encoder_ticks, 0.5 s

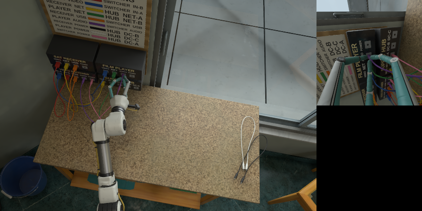R joints 32 1 -14 88 -6 -47 -130, 852 -150 298, 95 9 -29, -29 57 -77, 9, tips 0 -13 200, 10 5 200, -6 6 199. Torso joints 447. Base. Camera 179 -307 1419, 45 -3 -89, 11 -99 8
2412,2055,1884,3054,1984,1513,571,9,0,-13,200,10,5,200,-6,6,199,447,0,0,2048

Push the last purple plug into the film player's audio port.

2370,2061,1887,3151,1983,1461,562,16,0,-15,200,12,6,200,-12,8,199,447,0,0,2048
